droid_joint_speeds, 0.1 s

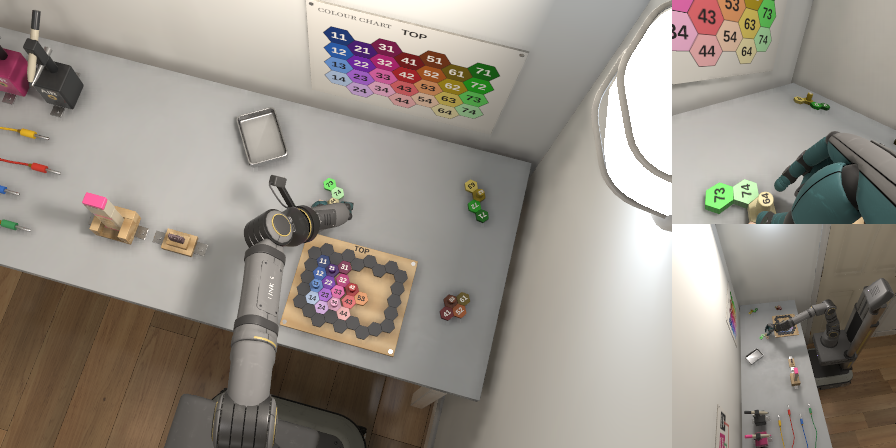R joints 14 12 26 96 -52 53 121, 574 -20 829, 48 13 -87, 25 -97 -1, 12, tips 12 22 104, 13 57 105, 6 37 62. Torso joints 274. Base. Camera 133 -147 2144, 29 8 -95, 26 -96 0

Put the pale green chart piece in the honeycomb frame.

[-0.02, 0.06, -0.01, -0.02, -0.06, -0.01, 0.05, 0.91, 0.000, 0.000, 0.000, 0.000, 0.000, 0.000, 0.000, 0.000, 0.000, 0.000, 0.000, 0.000, 0.00]
